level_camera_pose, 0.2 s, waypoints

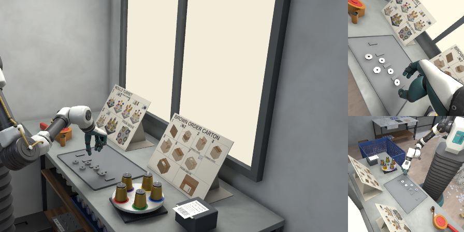R -312 686 1522, 0 100 -1, 44 1 90, 39, tips 15 20 124, 23 74 125, 6 74 126, -10 40 66, -21 39 60. Base. Camera 827, 2 31 95, 100 -7 0
R422671631500600499544501590039t500500500i500500500m500500500r500500500l500500500 B500500500

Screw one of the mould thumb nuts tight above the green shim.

R411678642500600500497500600039i500499500
